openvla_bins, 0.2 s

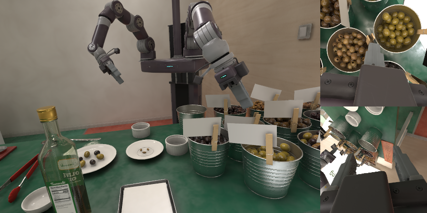R -215 -150 916, 64 73 -22, -3 31 95, 72. L 253 -9 512, 53 84 7, -54 40 -74, 0. Camera 376, -7 -95 -29

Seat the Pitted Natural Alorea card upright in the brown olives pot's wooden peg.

128 128 128 128 128 128 197 143 130 123 126 128 129 0
